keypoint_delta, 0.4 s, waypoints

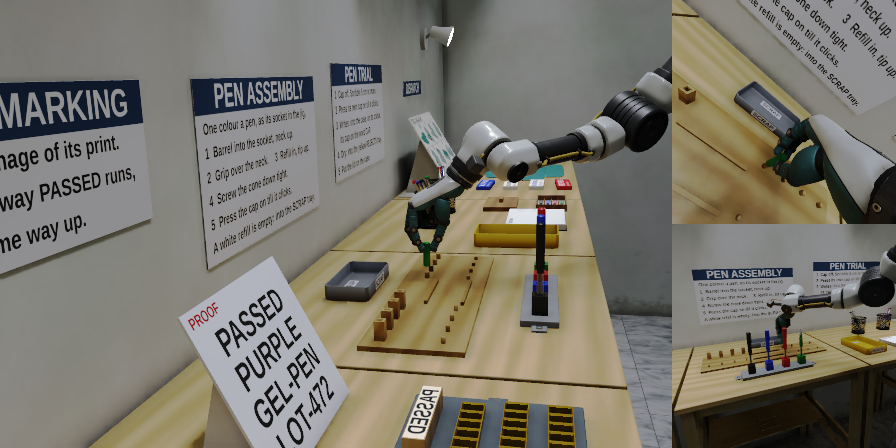R 162 318 1327, -5 100 0, -98 -5 20, 6, tips 15 36 125, 24 56 125, 6 56 125, -10 41 59, -21 40 53. Base. Camera 394, -1 20 98, 100 5 0

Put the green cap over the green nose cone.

R501498499495499501507500499t501508497i499496499m500496498r500501498l500501499
